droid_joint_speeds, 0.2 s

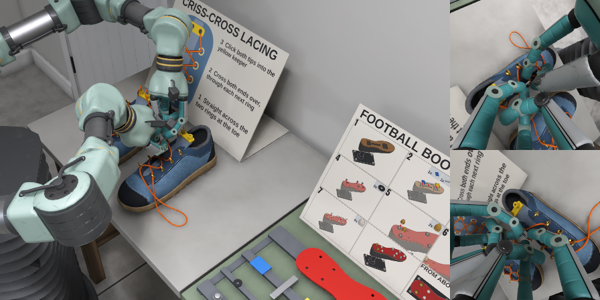R joints 108 22 -98 114 -126 69 43, 514 52 137, 45 42 -79, -61 -50 -62, 18, tips 0 24 114, 12 7 147, -12 7 147. L joints 104 29 -94 82 -85 96 -124, 525 67 139, -15 -42 -89, -80 -47 36, 12, tips 0 -28 100, 5 -4 144, -5 -4 144. Torso joints 204. Base. Camera 533 -887 1000, 10 71 -70, 99 -14 0

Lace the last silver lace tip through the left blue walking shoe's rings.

[0.00, 0.00, 0.00, 0.00, 0.00, 0.00, 0.00, 1.00, 0.000, 0.000, 0.000, -0.053, -0.023, -0.018, 0.047, -0.025, -0.019, 0.00, 0.00, 0.00, 0.00, 0.00, 0.00, 0.00, 0.85, 0.000, 0.000, 0.000, 0.000, 0.000, 0.000, 0.000, 0.000, 0.000, 0.000, 0.000, 0.000, 0.00]
